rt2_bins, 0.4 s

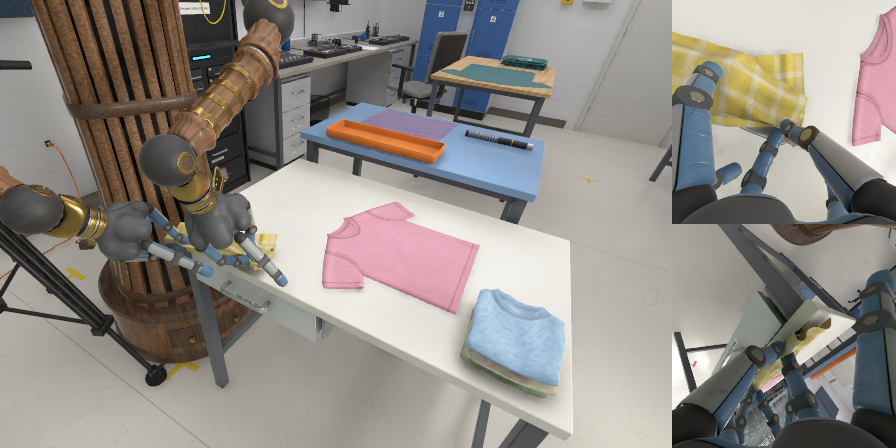R 485 -80 718, -12 75 -64, -10 64 76, 0, tips 0 -10 182, 135 0 167, 0 7 182, -140 0 162. L 629 23 737, -7 42 -91, -15 89 43, 0, tips 0 5 181, 115 0 177, 0 -12 180, -115 0 177. Base. Camera 1191 -204 1231, -63 53 -57, 61 79 6

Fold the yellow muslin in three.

0 128 128 128 128 128 128 255 128 128 128 124 128 131 128 128 128 137 128 134 128 128 128 128 128 128 255 128 128 128 128 128 128 128 128 128 128 128 128 128 128 128
